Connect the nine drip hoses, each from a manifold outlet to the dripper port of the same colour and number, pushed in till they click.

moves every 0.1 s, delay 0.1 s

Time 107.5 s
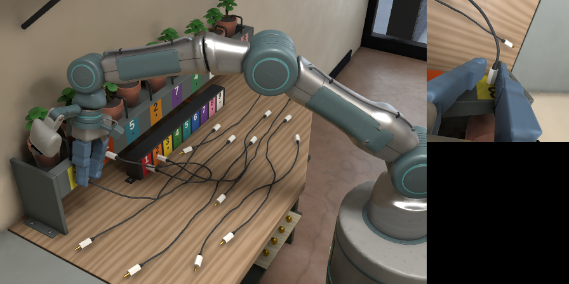C536 R428689471486596474451471418020e531617481

hold
hold
hold
hold
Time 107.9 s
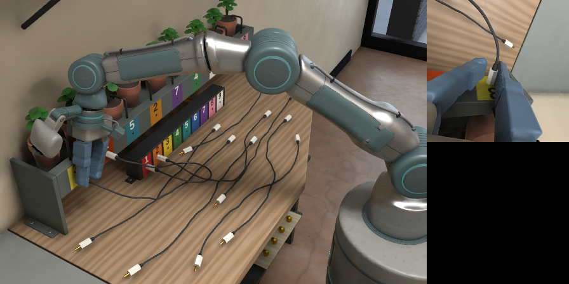C536 R428689471485596475451471418020e532616480

R504491500
R508484500
R516480504500505501500
R524483512500512500500
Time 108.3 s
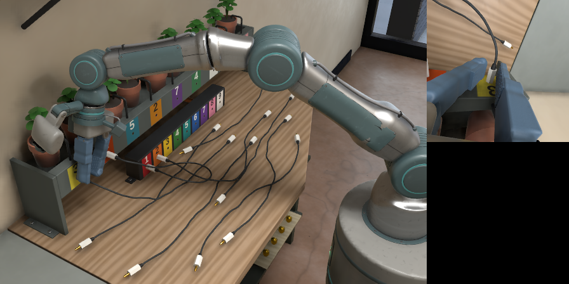C536 R430685471485596475451471418020e533614480

R535486525500520500500
R542491536500524500504
R547496543500526500500
R548501545500525500500
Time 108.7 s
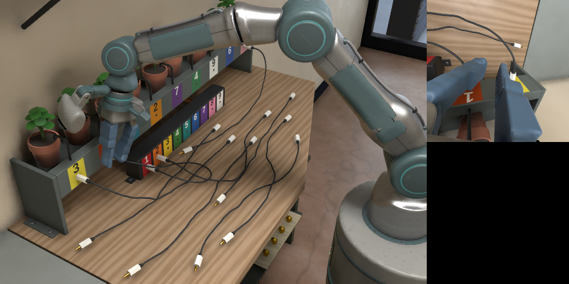C536 R444681482478595480430470435020e547599482

R547505546500524499500
R547507547501523499500
R546509547501523499500
R546510546501523499500
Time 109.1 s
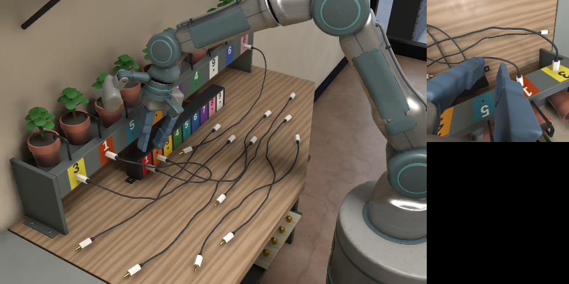C536 R462684501473595488413470462024e563588486

R546512546501522499500
R545513546501522499500
R545515547501522500500
R544516546500522500500
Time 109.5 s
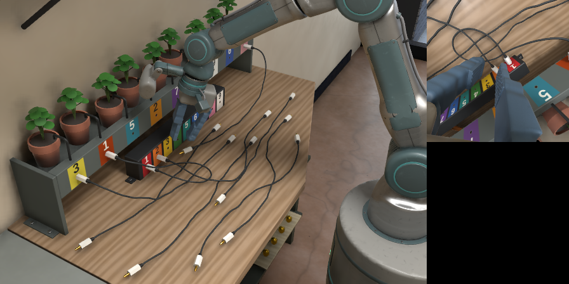C536 R480689519470595497405470491024e575582489

R544518546500522499500
R543519546501523499500
R543522545501524499500
R542524544501524499500
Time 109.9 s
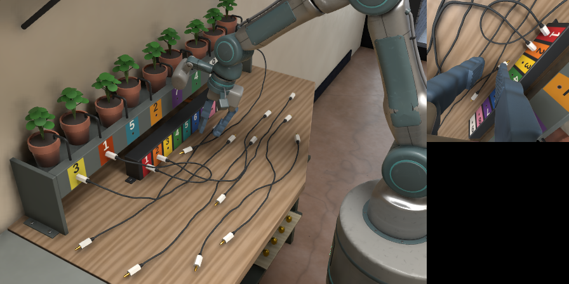C536 R497697538471595506407470521024e582580493

R539526543501524499500
R533527539501524499500
R523524528501520499500
R512518517501514499500
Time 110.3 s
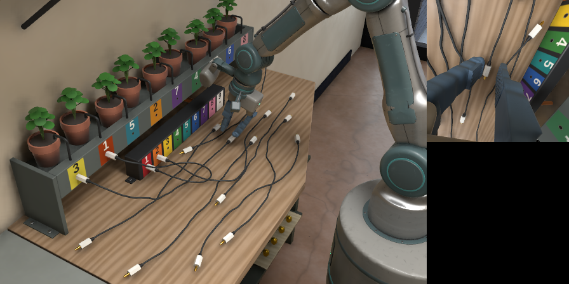C536 R512708554474596515419470551024e583581500

R504510508
R501503503
hold
hold
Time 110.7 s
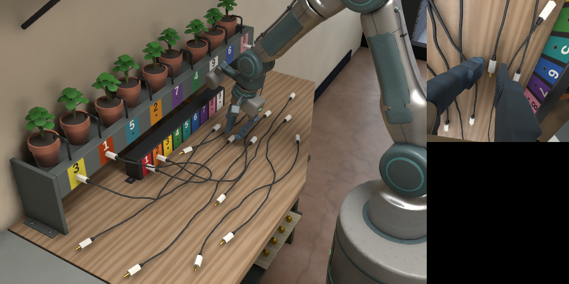C536 R514712557476596517423471557024e581583503

hold
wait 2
R500499498
hold
hold
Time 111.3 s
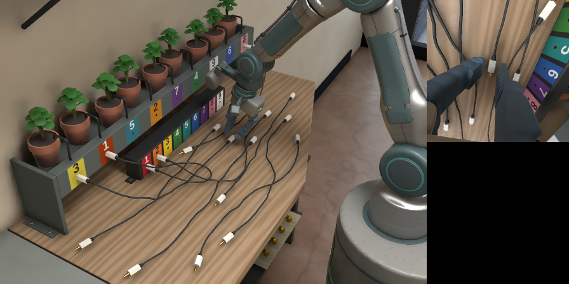C536 R513712557477596517423471557024e580583503

hold
R498508498500496500494
R496515498500493500500
R495518499500494500500
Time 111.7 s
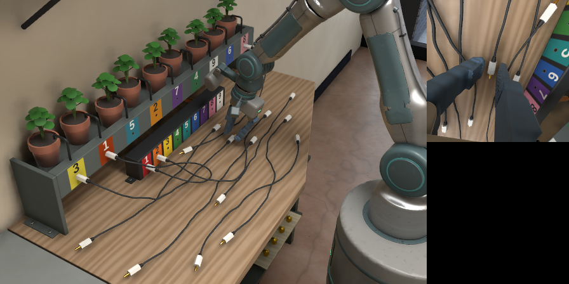C536 R513714557476596517421471554021e580583503

R496513500
R498510500
R499507500
R499505501
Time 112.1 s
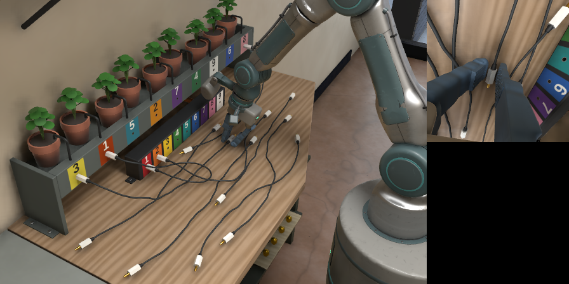C536 R511720557475596516419471551018e576586506

R499503501
hold
R499502500500500500482
hold
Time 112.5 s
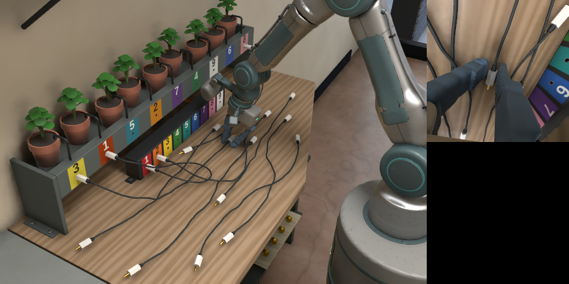C536 R511720557476596516419471552018e575587507

hold
hold
hold
hold
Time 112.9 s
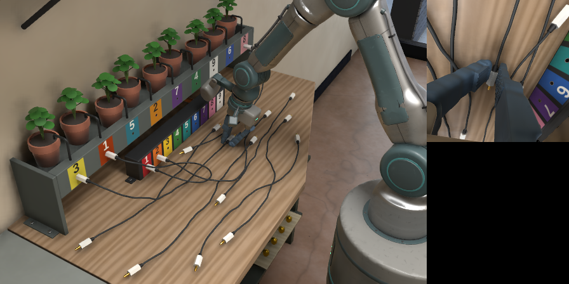C536 R511720557476596515419471552012e574587507

R499494498500496501500
R499486495500490501500
R496478489500482501500
R492475484500476501500
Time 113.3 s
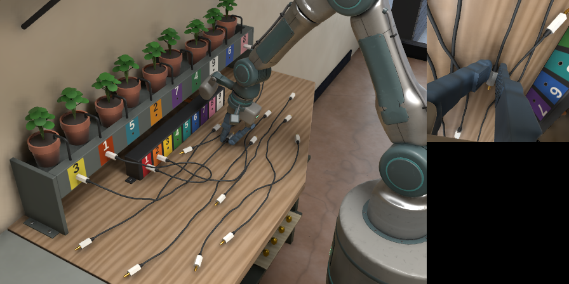C536 R510717556474596513415471544012e576586507

R486477481500472501500
R482481480499470500500
R480486479499469500500
R479489479499469501500
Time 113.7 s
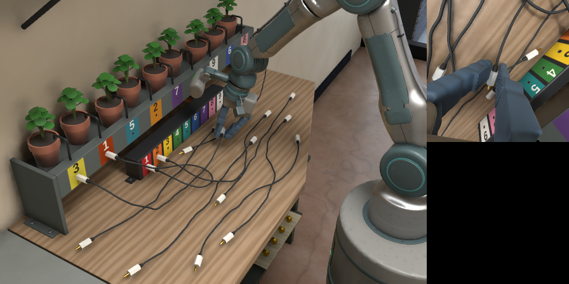C536 R504709549471596503405471508012e579584503

R478492478499470501500
R478494478499470501500
R478498478499469501500
R478501479499469501500
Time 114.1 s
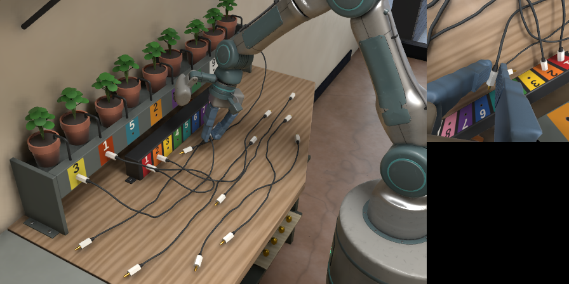C536 R496707540472595490410470468012e575586503

R478505481499469501500
R478507482499470501500
R479510485499471501500
R480512489500473500500
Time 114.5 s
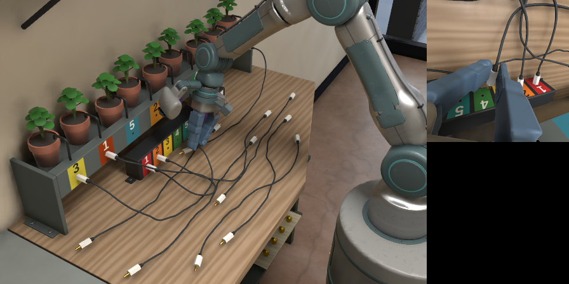C536 R486709533479595478432469434012e566591506

R484513495500479500500
R488511498500486501500
R494506500499493501500
hold
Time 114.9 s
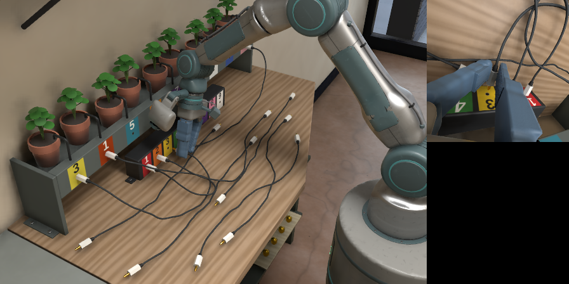C536 R480715531485595473452469418012e557598508

hold
hold
hold
R498498501501500500500
R495498503
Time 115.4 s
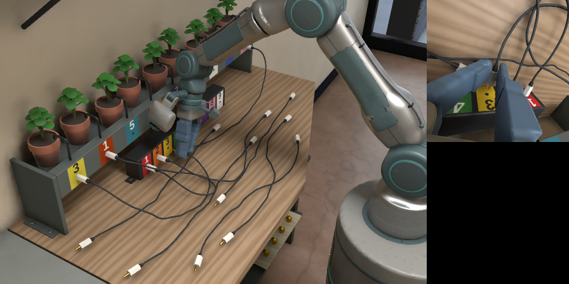C536 R480715531485595472452469418012e556599509

R494498504
R494499504
R494499504
R493499504
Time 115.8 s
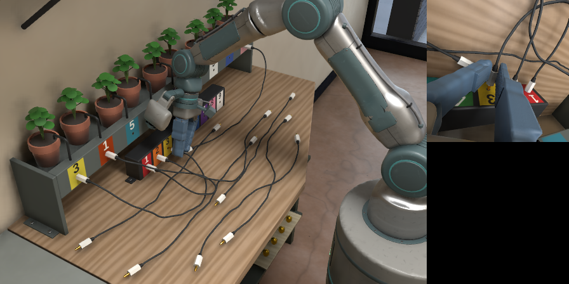C536 R477714533486595473452469418012e555600510

R492498505500500501500
R490498506501501502500
R488498508
R487498508502501503500
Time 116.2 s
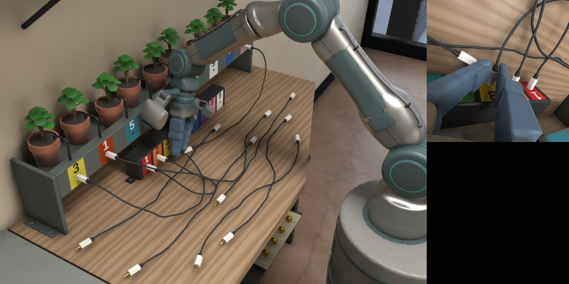C536 R475715534486595472452469418012e553603511

R487497508
hold
hold
R496498502500501499500
R500499500499501498510
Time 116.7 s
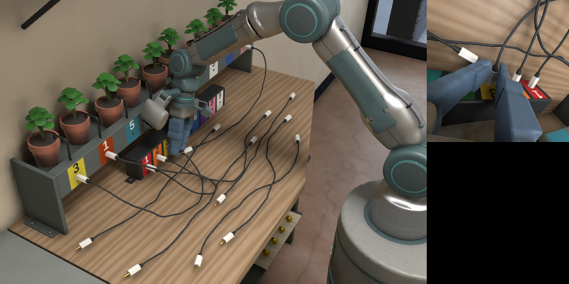C536 R474715534484595474454469417012e553603511

R501499499499501498508
hold
hold
hold
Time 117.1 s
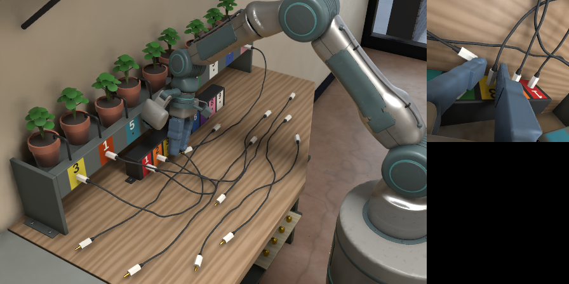C536 R474715534484595473454469417020e553602511

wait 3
R503491499
R507484499499502498500
R515479503500507498500
R523482508500513499500
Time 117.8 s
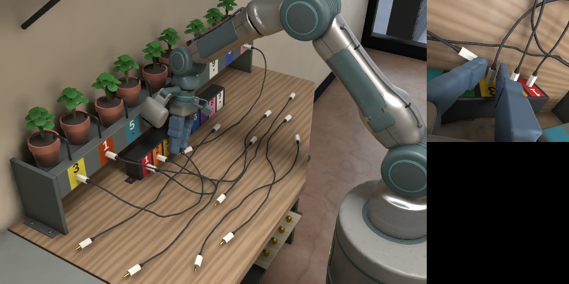C536 R475712534484595473453469418020e555601510

R531485517500521499500
R539488526500527499504
R545491534500531500500
R548493537500531500500
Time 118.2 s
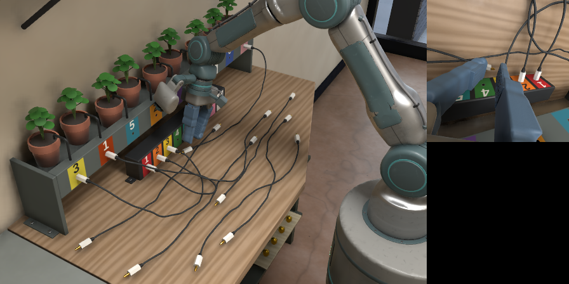C536 R486707541479595478433469433020e565593509

R549495539500531499500
R548497540501531499500
R549498542501531499500
R549499542501531499500
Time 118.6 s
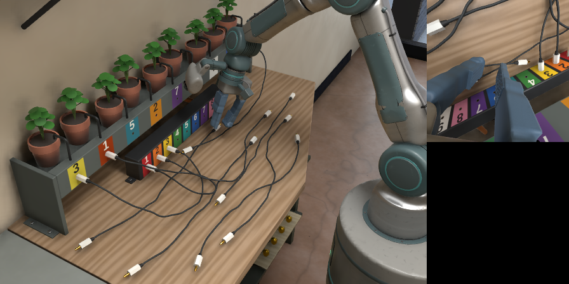C536 R505705556471595489411469468024e578587510

R549501542501531499500
R548502541501531498500
R547503540501531498500
R544504539501531499500
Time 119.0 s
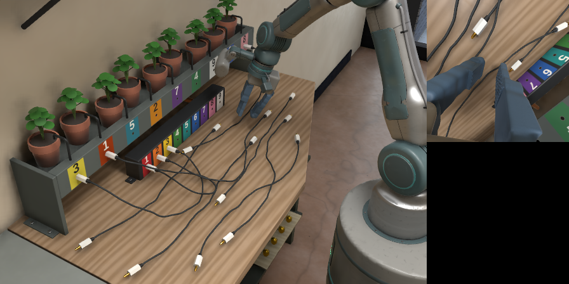C536 R525705573469595502405469509024e588584512

R538506535501530499500
R532509531501528499500
R520511522501521498500
R511511513500514499500
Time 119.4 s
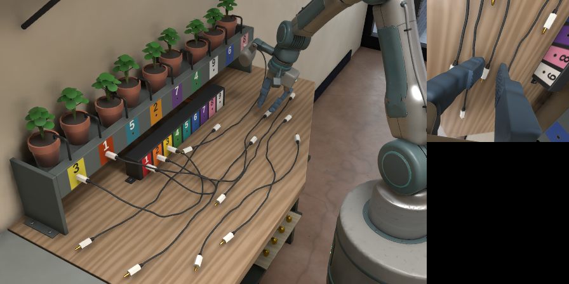C536 R541708588473595514417470547024e592585516

R503507506501507499500
hold
hold
hold
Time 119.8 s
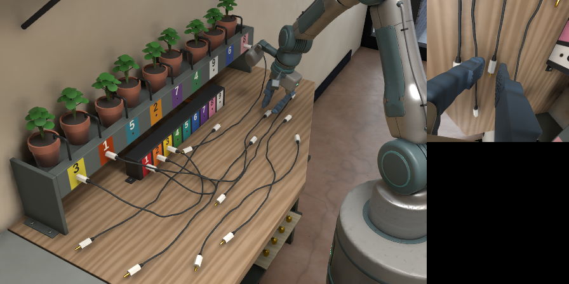C536 R543712592476596517424471557024e591586518

R498502498497499496496
R497505498495497493500
R496508498494497491500
R497508498494497491500
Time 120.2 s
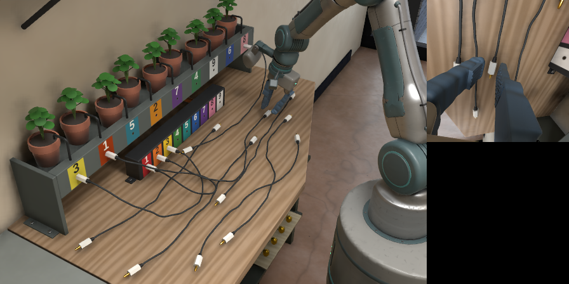C536 R543713592481597514421476557020e589588520

R498510498496498494500
R498512500
R499511500
R499508500
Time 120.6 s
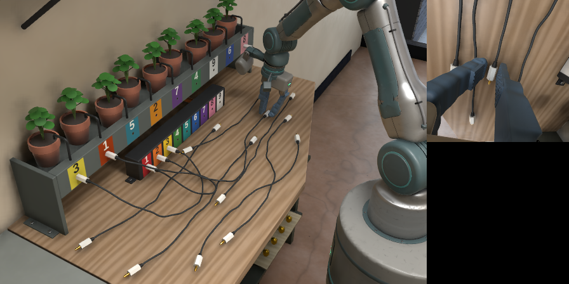C536 R542717592489599508418486556020e585591525

R499505499
R499503499
R500501499
hold
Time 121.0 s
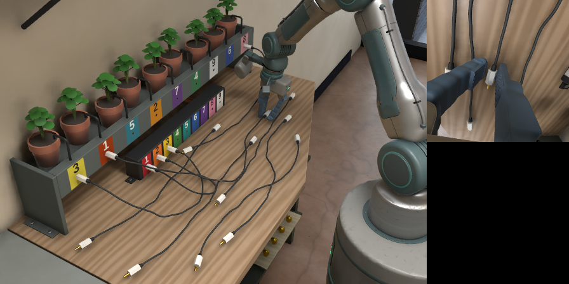C536 R541720592489599508418486556020e584593526

R501499499500500500480
hold
hold
hold
hold
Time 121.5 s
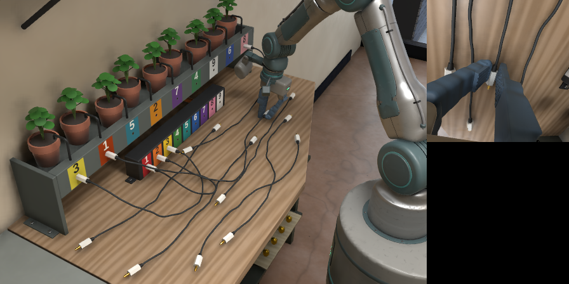C536 R541720592489599508418486556011e584593526

hold
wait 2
R499488496500497500500
R496476491500492501500
R487464480501483502500
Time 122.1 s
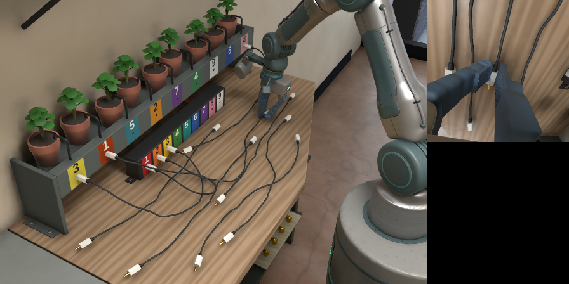C536 R541720592489599507417486555011e584592526

R478462469501476503500
R467463460501471503500
R461468456500469503500
R457473453499469503500
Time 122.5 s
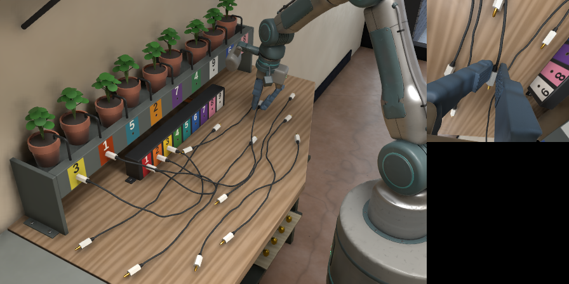C536 R533705581484599505405483528011e587586515

R455476452499469503500
R454477451498469504500
R453479450498469504500
R452481451498469504500
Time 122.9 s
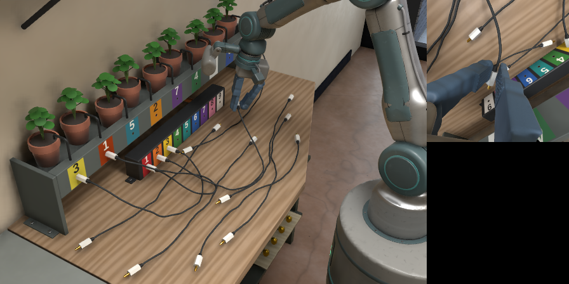C536 R515696562480598497403480485011e584583506

R451483452498469503500
R450485455497469503500
R450488458497469503500
R450492465496469503500
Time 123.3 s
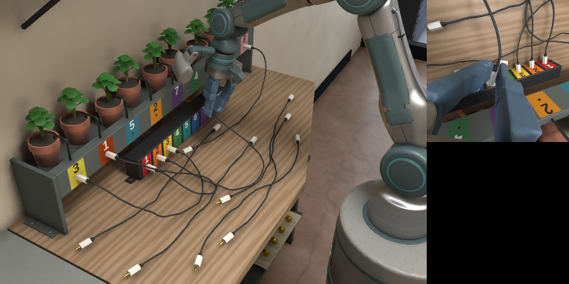C536 R496689544480597487419476446011e577584502

R452496474497471502500
R460502487497479502500
R470506497498487502500
R485505502499494501500
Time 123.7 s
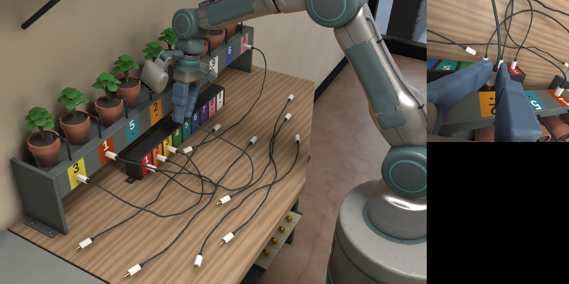C536 R477687533486596476446472421011e563592504

hold
hold
hold
hold
